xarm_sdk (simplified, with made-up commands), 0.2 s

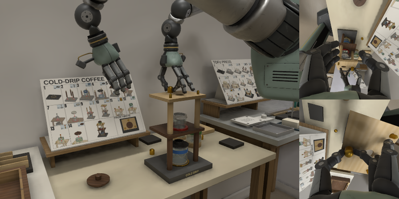R 463 16 329, 0 -1 -100, -100 4 0, 19, tips 0 -20 145, 23 89 140, 0 17 146, -23 78 145. L 520 265 361, -14 -35 -93, 93 -37 0, 50, tips 0 35 145, 23 -33 146, 0 -33 147, -23 -33 147. Base. Camera -13 815 466, 58 -79 -20, -81 -59 -1
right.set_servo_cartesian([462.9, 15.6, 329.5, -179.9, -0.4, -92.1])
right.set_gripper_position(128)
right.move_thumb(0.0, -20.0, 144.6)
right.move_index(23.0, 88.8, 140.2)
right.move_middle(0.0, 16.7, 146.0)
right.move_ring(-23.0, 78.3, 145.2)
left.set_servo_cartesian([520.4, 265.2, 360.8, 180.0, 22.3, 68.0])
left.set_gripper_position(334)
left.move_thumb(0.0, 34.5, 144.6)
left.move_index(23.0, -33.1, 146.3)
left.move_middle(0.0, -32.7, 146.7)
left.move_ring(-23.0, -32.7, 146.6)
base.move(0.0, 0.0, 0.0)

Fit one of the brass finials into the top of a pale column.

right.set_servo_cartesian([463.7, 15.2, 330.6, -179.9, -0.4, -92.2])
right.set_gripper_position(127)
right.move_thumb(0.0, -21.0, 144.5)
right.move_index(23.0, 88.2, 140.8)
right.move_middle(0.0, 17.7, 146.0)
right.move_ring(-23.0, 77.9, 145.3)
left.set_servo_cartesian([520.7, 265.3, 360.8, 180.0, 22.3, 68.0])
left.set_gripper_position(338)
left.move_thumb(0.0, 34.2, 144.6)
left.move_index(23.0, -33.3, 146.3)
left.move_middle(0.0, -33.1, 146.8)
base.move(0.1, -0.2, 0.0)
